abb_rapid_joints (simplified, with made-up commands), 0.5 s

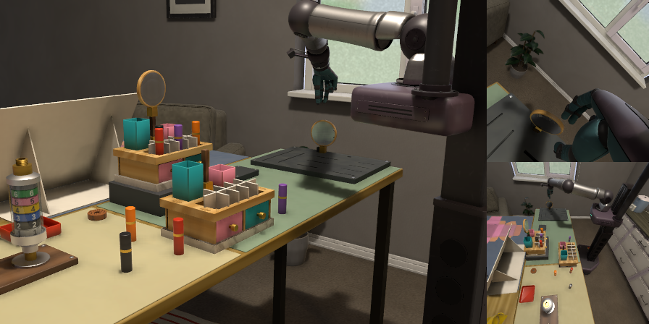R joints -5 82 -72 62 62 43 20, 669 -342 209, -1 0 -100, 39 -92 0, 36, tips 15 21 125, 23 72 126, 6 72 125, -10 40 66, -22 39 60. Torso joints 842. Base. Camera -610 1138 452, 73 -64 -24, -65 -76 1
MoveAbsJ [-5.3,82.0,-72.3,61.5,61.7,43.1,20.2], v10, fine, tool0;
g_MoveTo 36.0;
Set_thumb [14.9,21.0,124.5];
Set_index [23.4,71.9,125.5];
Set_middle [6.5,72.1,125.4];
Set_ring [-9.8,40.2,66.1];
Set_little [-21.7,39.1,59.8];
Set_torso [842.0];
Set_base [0.0,0.0,0.0];

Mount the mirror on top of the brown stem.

MoveAbsJ [5.0,89.6,-72.3,45.9,59.7,43.6,29.5], v150, fine, tool0;
g_MoveTo 35.6;
Set_index [23.3,71.8,125.5];
Set_middle [6.5,71.6,125.5];
Set_ring [-9.9,40.0,66.7];
Set_little [-21.4,39.3,60.3];
